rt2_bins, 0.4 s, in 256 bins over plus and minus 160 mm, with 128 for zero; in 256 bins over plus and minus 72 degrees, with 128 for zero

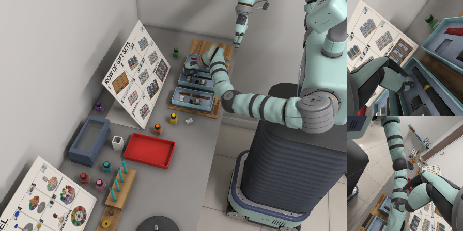R 358 -79 328, 0 0 -100, 9 100 0, 23, tips 12 15 105, 13 64 106, 5 36 62. L 562 -120 46, 8 8 -99, -100 1 -8, 4, tips 13 -27 104, 13 -50 105, 5 -37 53. Base. Camera 329 938 1142, 17 -58 -79, -96 -28 0

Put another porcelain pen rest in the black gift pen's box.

0 128 128 128 128 128 128 183 128 128 128 128 128 128 128 128 128 130 129 127 123 137 128 255 128 128 128 128 128 128 128 128 128 128 128 128
